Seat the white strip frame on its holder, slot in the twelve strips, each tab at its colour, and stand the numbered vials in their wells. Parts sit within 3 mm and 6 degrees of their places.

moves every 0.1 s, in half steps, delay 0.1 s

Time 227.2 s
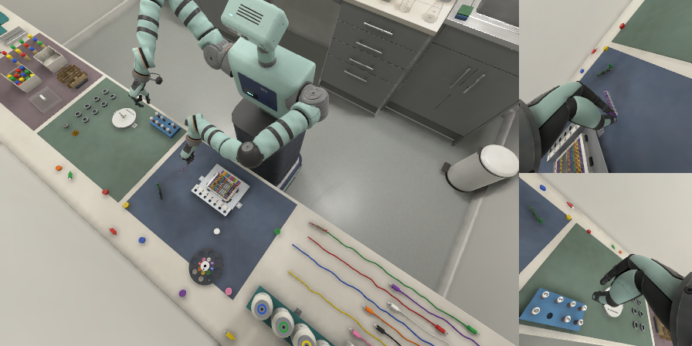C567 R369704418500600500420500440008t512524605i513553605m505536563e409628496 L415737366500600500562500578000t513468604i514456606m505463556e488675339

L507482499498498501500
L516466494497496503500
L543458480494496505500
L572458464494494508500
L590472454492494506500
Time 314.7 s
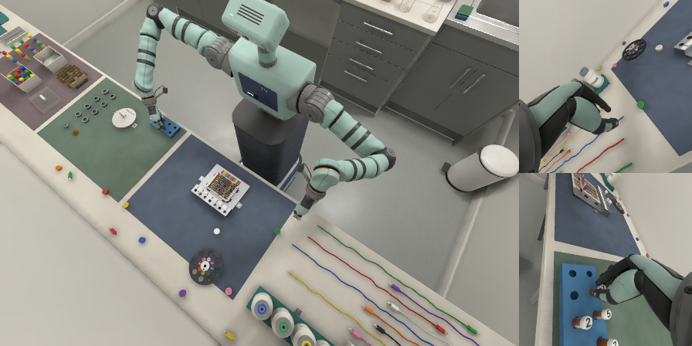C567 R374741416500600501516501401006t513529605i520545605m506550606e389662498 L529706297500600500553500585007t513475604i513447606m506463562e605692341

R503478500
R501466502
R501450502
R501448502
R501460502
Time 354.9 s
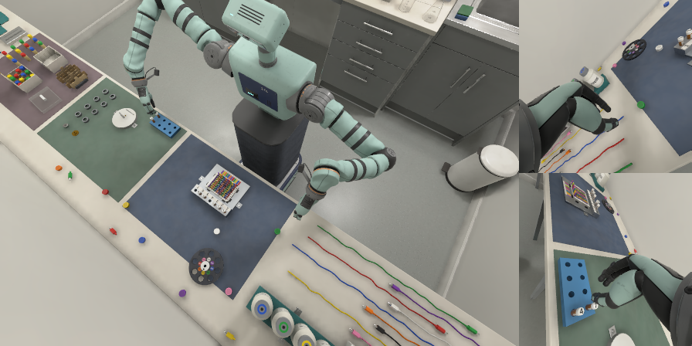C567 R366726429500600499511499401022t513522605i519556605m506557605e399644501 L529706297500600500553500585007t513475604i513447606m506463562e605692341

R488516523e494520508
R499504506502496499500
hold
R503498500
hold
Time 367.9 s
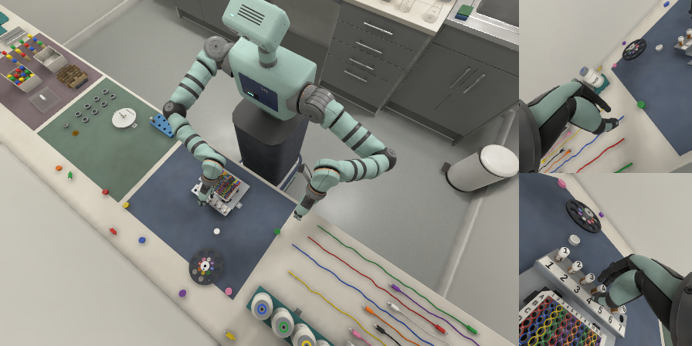C567 R439740319497600500441498419021t513522605i520555606m505556606e409693398 L529706296500600500553500585007t513475604i513447606m506463562e605692341

R498468504
R493446514500496497500
R482432528500490497500
R462442552500486497500e442468543
R445462571502484499500
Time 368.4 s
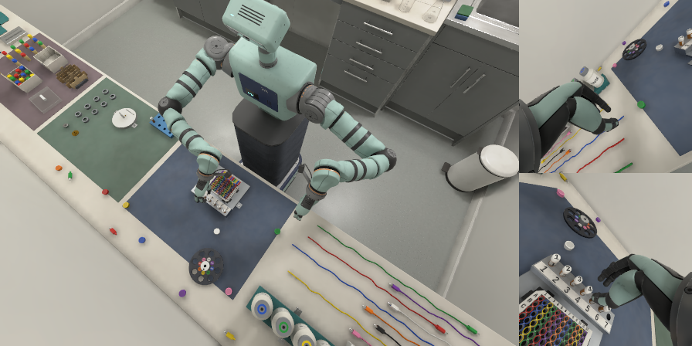C567 R437730321499600500444499417022t513522605i520556606m505556605e404688401 L529706296499600500553500585007t513475604i513447606m506463562e605692341

R437480583500484500500
R436492586500484500500
R436498586502484499500
R436498586503482500500
R436498586503482500500
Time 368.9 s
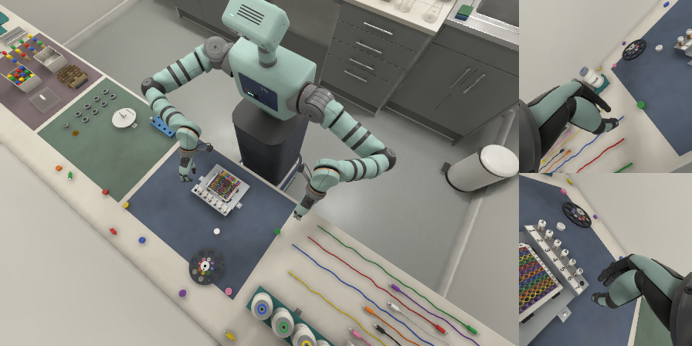C567 R421725343500600499458499409022t513522605i520556606m505556605e385685424 L529706297499600500553500585007t513475604i513447606m506463562e605692341

R436498586502484499500
R436500586502484499500
R436500586501484502500
R436498586501484502500
R436498586502484499500
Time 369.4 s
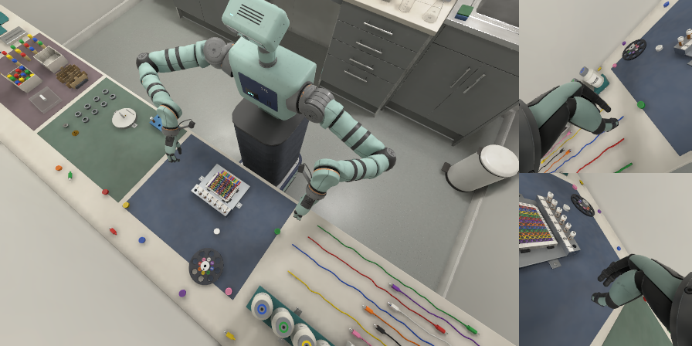C567 R404725366499600499473499404022t513522605i520556606m505556605e376682456 L529706297499600500553500585007t513475604i513447606m506463562e605692341

R437498583502484499500
R437498583500484500500
R438498585500484500500
R438498585503482500500
R437498583503482500500
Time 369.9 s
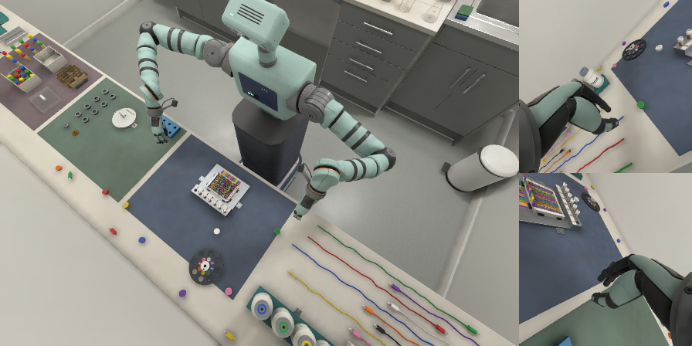C567 R386725390500600499488499401022t513522605i520556606m505556605e381668485 L529706297499600500553500585007t513475604i513447606m506463562e605692341

R438498582500484500500
R440498584500484500500
R438498585501482502500
R438500582501482502500
R444506577500484500500
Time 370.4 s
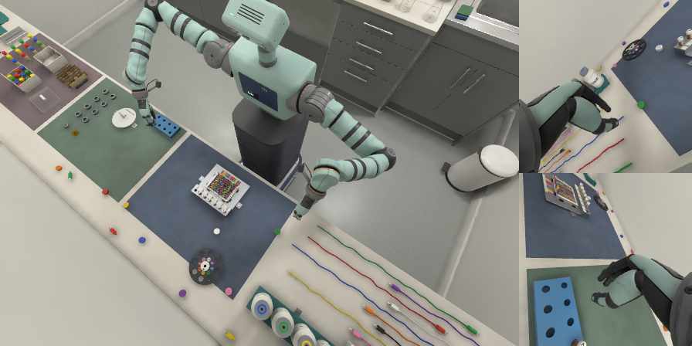C567 R369725413500600500504500400022t513522605i520556606m505556605e392653498 L529706297500600500553500585007t513475604i513447606m506463562e605692341

R459514560500486500500
R473520540500490500500
R488514520500494500500
R498504507
hold
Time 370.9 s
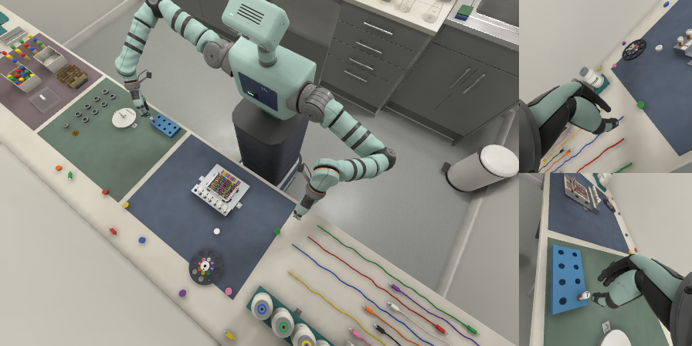C567 R358729427500600499515499401022t513522605i520556606m505556605e393651499 L529706297500600500553500585007t513475604i513447606m506463562e605692341

hold
hold
hold
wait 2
R503498500
hold
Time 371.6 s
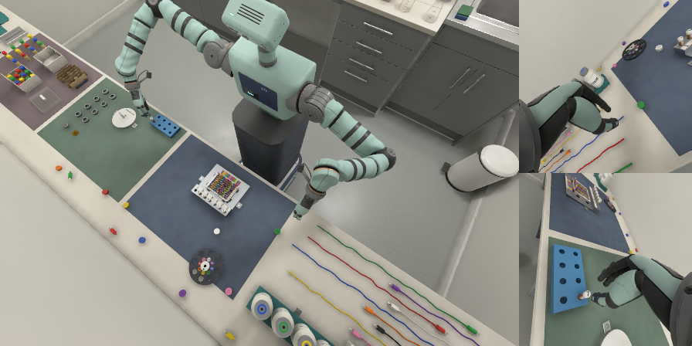C567 R358729427500600500515500401022t513522605i520556606m505556605e393651499 L529706297500600500553500585007t513475604i513447606m506463562e605692341

R503496500
hold
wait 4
R500508503
R498520501
R500536500
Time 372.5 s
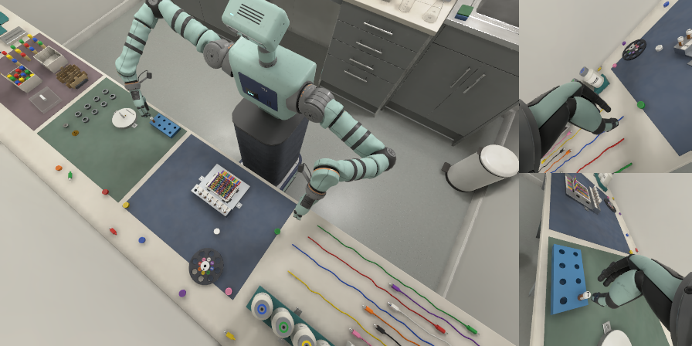C567 R358730427500600500515500401022t513522605i520556606m505556605e393652499 L529706297500600500553500585007t513475604i513447606m506463562e605692341

R501548502
R500542503
R501528502
R503514500
R501502502501500502500
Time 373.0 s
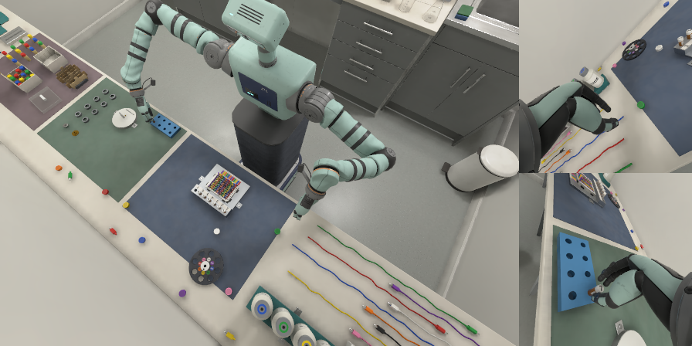C567 R358741427500600500515500401022t513522605i520556606m505556605e390658498 L528706297500600500553500585007t513475604i513447606m506463562e605692341

hold
hold
hold
R501498502t500506500i500494500m500496500
hold
Ri500494500m500496500
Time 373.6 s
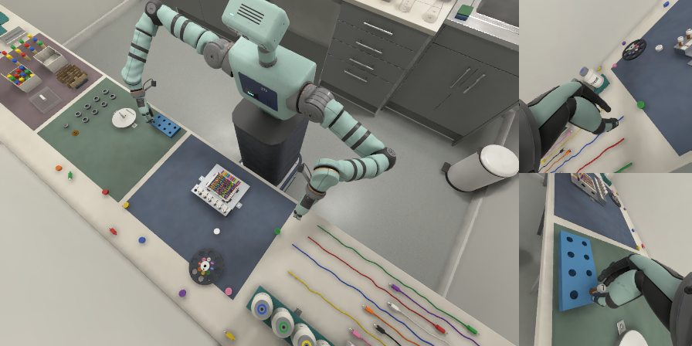C567 R358742427500600500515500401020t513523605i520555606m505556605e389658497 L529706297500600500553500585007t513475604i513447606m506463562e605692341

Rt500505500i500493500m500495500
Rt500505500i500494500
Rt500505500i499493499m500495500
Rt500504499i499498499m500499500
Rt501506497i499498498m500498498
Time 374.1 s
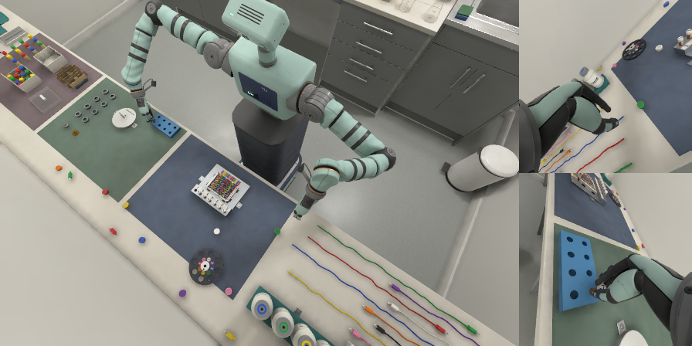C567 R358742427500600500515500401007t513529605i521546606m506550606e389658497 L529706297500600500553500585007t513475604i513447606m506463562e605692341

Ri499499499
R501496502t501504498
R501492502m500498499
R503486500
R503480500t500504499
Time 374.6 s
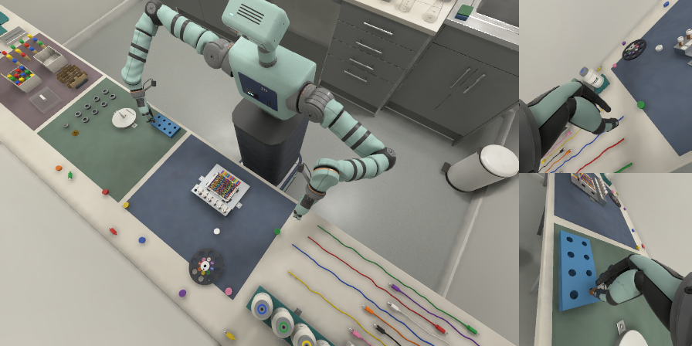C567 R358741427500600500515500401007t513529604i520546606m506551605e390658498 L529706297500600500553500585007t513475604i513447606m506463562e605692341

R501478502
R501468502
R501452502
R501448502
R503458503
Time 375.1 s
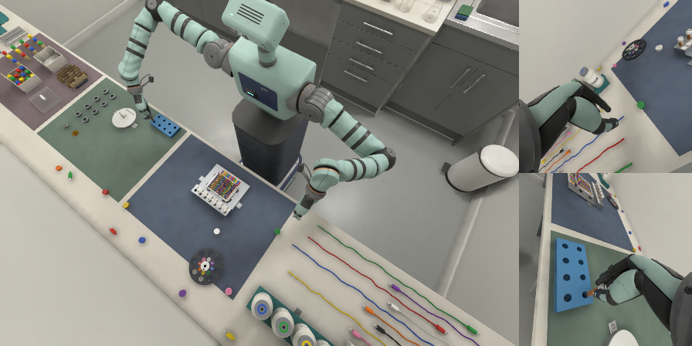C567 R358733427500600500515500401007t513529604i520546606m506551605e392654499 L529706297500600500553500585007t513475604i513447606m506463562e605692341

R501474502
R501488502
hold
hold
R506486495500502500500
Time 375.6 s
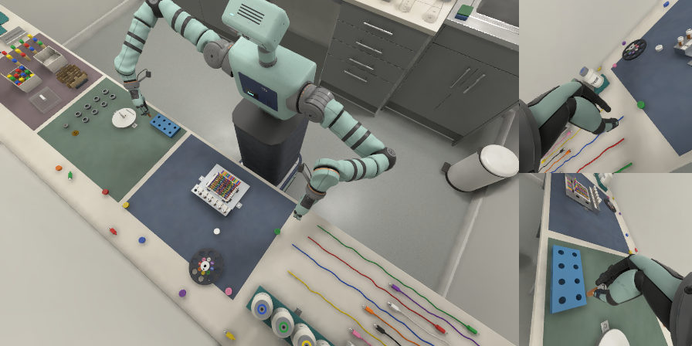C567 R358728427500600500515500401007t513529604i520546606m506551605e393651499 L529706297500600500553500585007t513475604i513447606m506463562e605692341

R513474484500506500500
R529472460500512500500
R546476436500516500500
R557486422499518498500
R560494416499520498500
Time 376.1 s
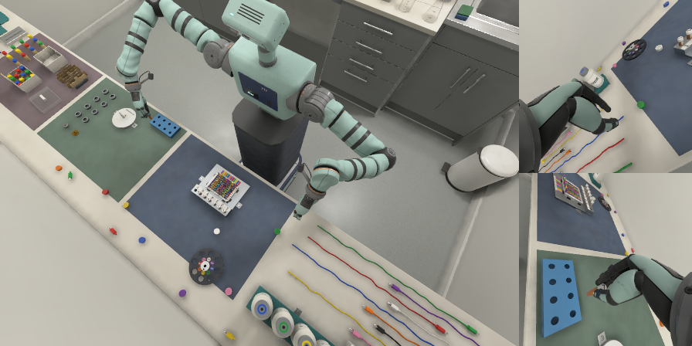C567 R364723418500600501507501400007t513529604i520546606m506551605e393650499 L529706297500600500553500585007t513475604i513447606m506463562e605692341

R559496415500520500500t500505499
R558498416498520501500
R558498416497520500500m499497499e460562445
R559496418497522500500
R560494416498522501500
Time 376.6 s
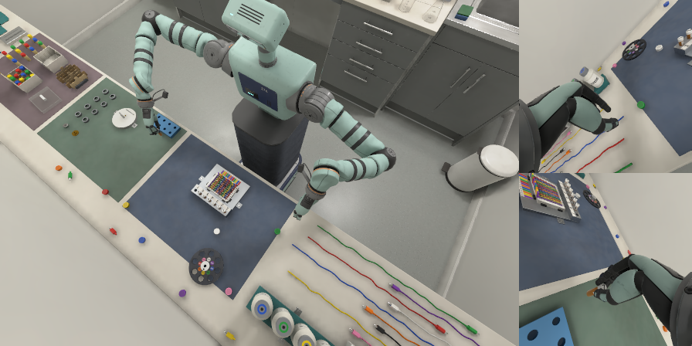C567 R380723394500600501489501401007t512529604i520546606m505551605e383665489 L529706297500600500553500585007t513475604i513447606m506463562e605692341

R558496416500520500500
R558498416500520500500
R560498416497520500500
R559496418497520500500
R559496418500520500500
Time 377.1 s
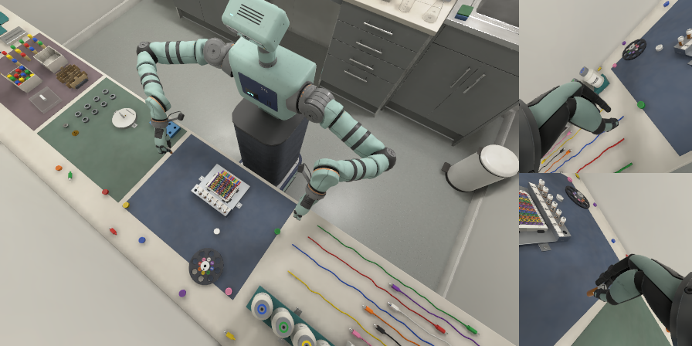C567 R396722370500600501470501405007t512529604i520546606m505551605e376680461 L529706297500600500553500585007t513475604i513447606m506463562e605692341

R559496418500520500500
R559498418498520501500
R559500418498520501500
R559502420499520498500
R554514424499520498500
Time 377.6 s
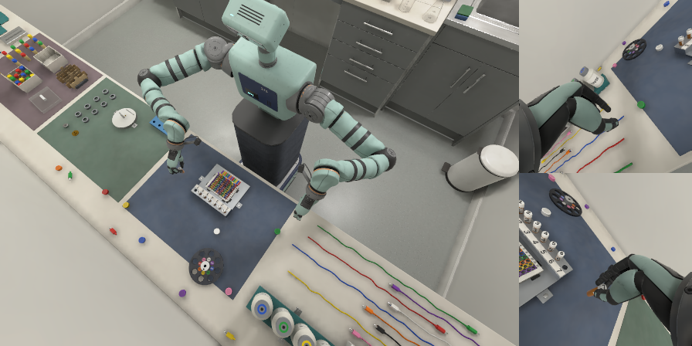C567 R412722345499600501452501412007t512529604i520546606m505551605e383684428 L529706296500600500553500585007t513475604i513447606m506463562e605692341

R546530433497518500500
R526542463497512500500
R508546491
R498532504
R498512507500500500500
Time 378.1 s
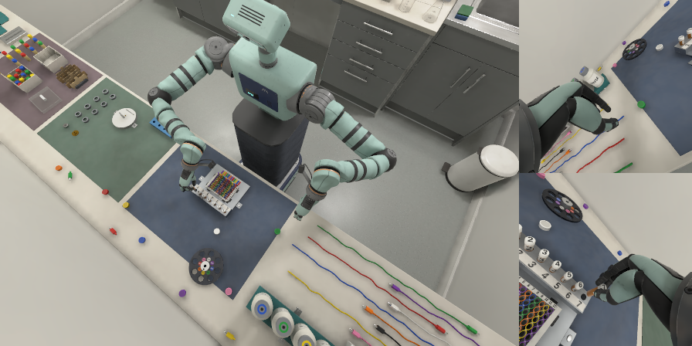C567 R422731330499600501441500419007t512529604i520546606m505551605e393689412 L529706296499600500553500585007t513475604i513447606m506463562e605692341

R498500504
hold
hold
hold
hold
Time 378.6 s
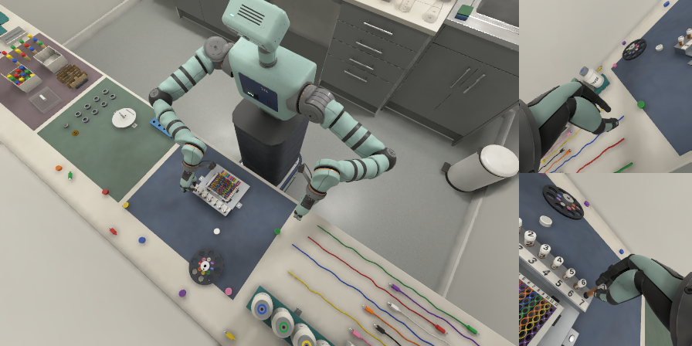C567 R422733331499600501441500419007t512529604i520546606m505551605e393690412 L529706296499600500553500585007t513475604i513447606m506463562e605692341

hold
R498496504
R497496505
hold
hold
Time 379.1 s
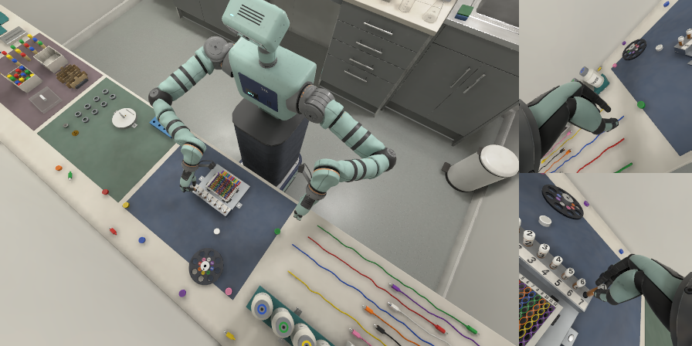C567 R422733331499600501441500419007t512529604i520546606m505551605e393690412 L529706296500600500553500585007t513475604i513447606m506463562e605692341

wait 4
R501502504499500498500
R504506505497500497500
R503506503
R501508504
R500514503
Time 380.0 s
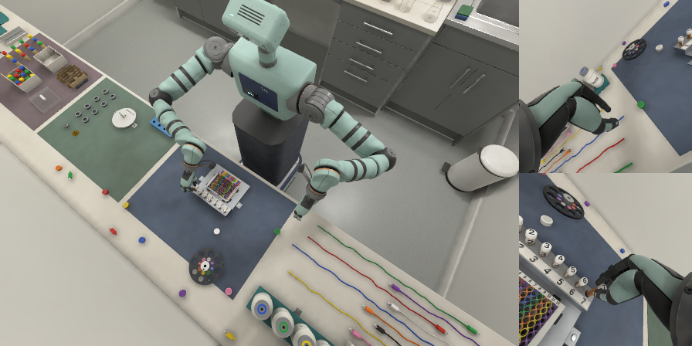C567 R422734331501600500441500419007t512529604i520546606m505551605e393691413 L529706296500600500553500585007t513475604i513447606m506463562e605692341

R500518503
R500518503
R500516503
R500508503
R500502503
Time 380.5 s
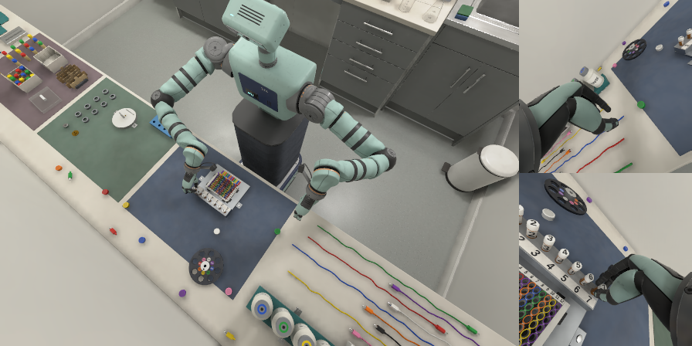C567 R422740331501600500441500419007t512529604i520546606m505551605e394694413 L529706296500600500553500585007t513475604i513447606m506463562e605692341

hold
hold
hold
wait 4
Rt500502500i500499500m500499500
R501496502t500501500i500499500m500499500
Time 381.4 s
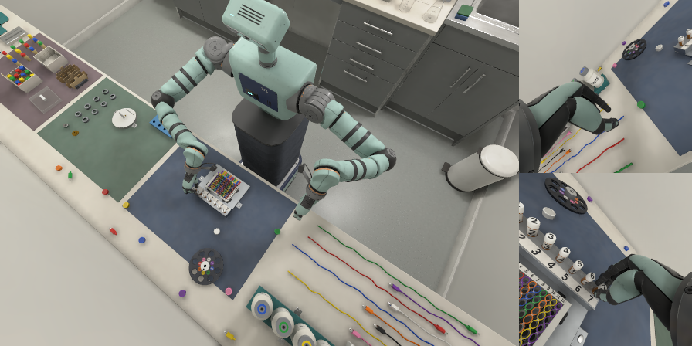C567 R422740331501600500441500419007t512529604i520546606m505550605e394694413 L529706296499600500553500585007t513475604i513447606m506463562e605692341

Rt500499500i500501500m500501500
Rt500498500i500502500m500502500
Rt500498500i500503500m500503500
Rt500497500i500504500m500503500
Rt500495500i500508500m500505500
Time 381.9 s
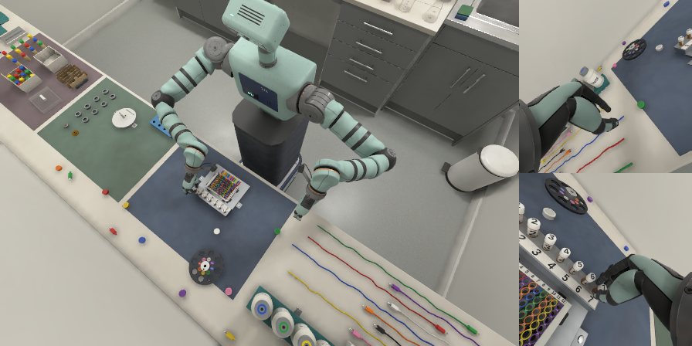C567 R422740331501600500441500419011t512527605i520548606m505553605e394694413 L529706296500600500553500585007t513475604i513447606m506463562e605692341

Rt501496500m500503500
hold
hold
R500484503t500496500i500504500m501503500
R500466503t500490500i500509500m501509500
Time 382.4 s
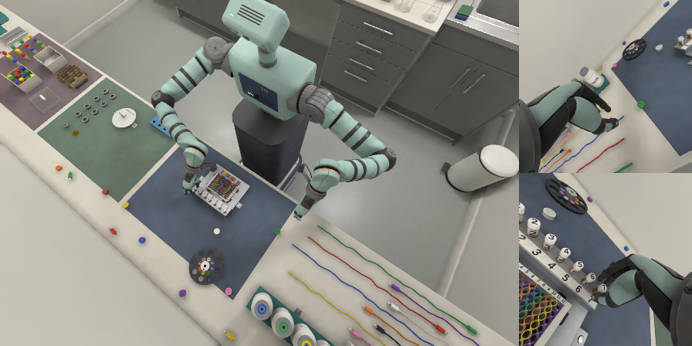C567 R422740331501600500441500419021t513523605i520556606m505556605e394694413 L529706296500600500553500585007t513475604i513447606m506463562e605692341

R501440504t500488500i500512500m500511500
R507420505501500502500
R522408511m500504500
R541406518
R564428525
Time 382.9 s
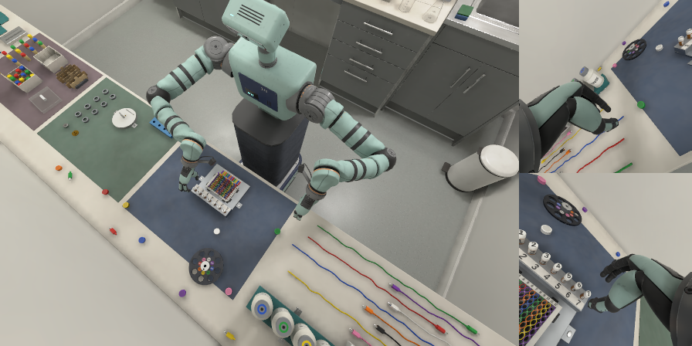C567 R425723332500600500441500419044t513511605i520568606m505568605e393684411 L529706296500600500553500585007t513475604i513447606m506463562e605692341

R584454532
R595476536
R595490536
R580496530
R559496524
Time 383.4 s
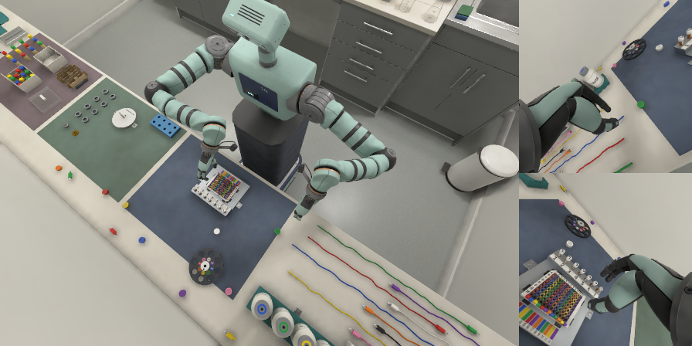C567 R447712340500600500441500419045t513510605i520568606m505568605e400671403 L529706296500600500553500585007t513475604i513447606m506463562e605692341

R533498514
R511498507
R501498504
hold
R500496503
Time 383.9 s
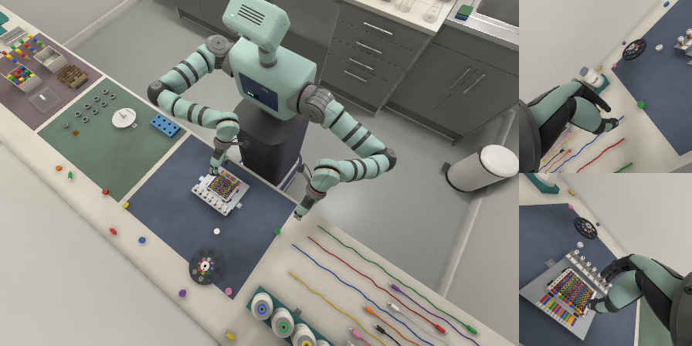C567 R456712343500600500441500419045t513510605i520568606m505568605e404668399 L529706296500600500553500585007t513475604i513447606m506463562e605692341

hold
hold
hold
hold
hold
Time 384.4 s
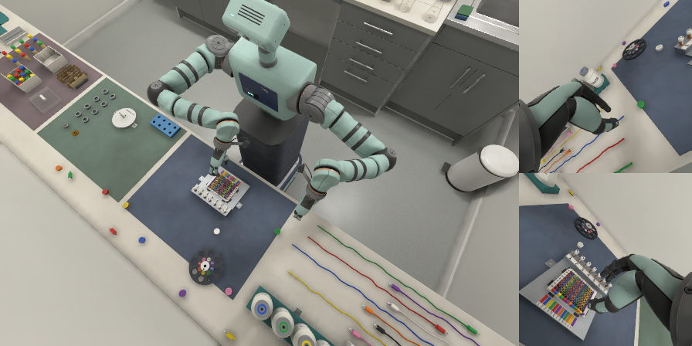C567 R456712343500600500441500419045t513510605i520568606m505568605e404668399 L529706296499600500553500585007t513475604i513447606m506463562e605692341

hold
hold
hold
hold
hold
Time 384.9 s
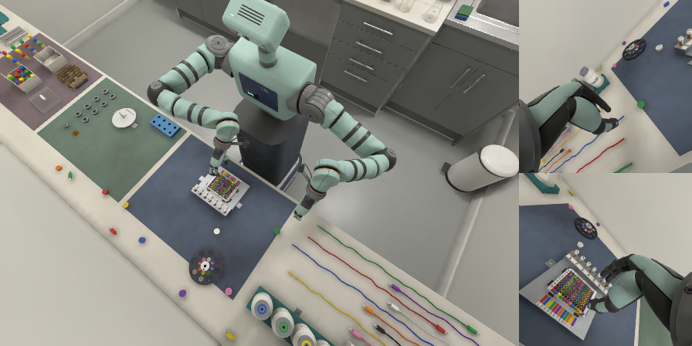C567 R456712343500600500441500419045t513510605i520568606m505568605e404668399 L529706296500600500553500585007t513475604i513447606m506463562e605692341

done
